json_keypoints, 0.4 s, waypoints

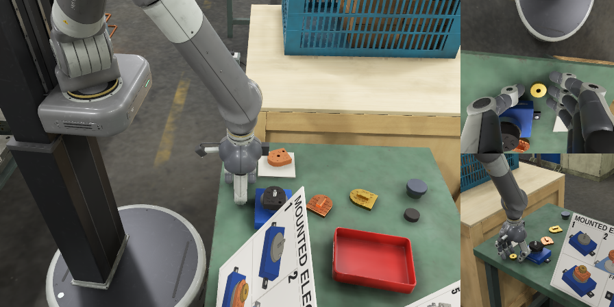R 448 -112 846, -1 9 -100, -13 99 9, 46, tips 0 -37 175, 30 31 178, 0 32 178, -30 31 178. Base. Camera 535 -818 1586, -12 74 -66, 99 14 -2
{"arm": {"points": [449.0, -122.2, 965.7, 451.8, -144.3, 843.3, 443.4, -79.5, 849.0], "thumb": [0.0, -37.0, 175.1], "index": [30.3, 31.2, 178.0], "middle": [0.0, 31.9, 178.0], "ring": [-30.3, 31.1, 178.2]}, "base": [0.0, 0.0, 0.000]}

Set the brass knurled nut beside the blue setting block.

{"arm": {"points": [448.8, -123.3, 979.9, 454.1, -164.2, 855.8, 441.1, -61.2, 865.0], "thumb": [0.0, -61.5, 175.4], "index": [30.3, 48.3, 178.0], "middle": [0.0, 48.9, 178.0], "ring": [-30.3, 48.4, 178.2]}, "base": [0.5, 0.0, 0.000]}
